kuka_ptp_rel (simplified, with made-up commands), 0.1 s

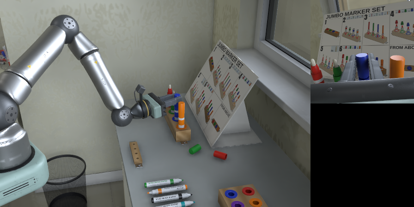R joints -29 62 -44 124 17 -81 -144, 646 -119 138, 97 -23 8, -23 -97 -1, 22. Torso joints 460. Base. Camera -209 -1051 763, 56 69 -46, 77 -64 -2

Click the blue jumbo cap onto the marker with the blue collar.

PTP_REL {A1 0.11, A2 0.50, A3 0.21, A4 -0.19, A5 0.44, A6 -0.40, A7 -0.01}
GRIP(0.0)
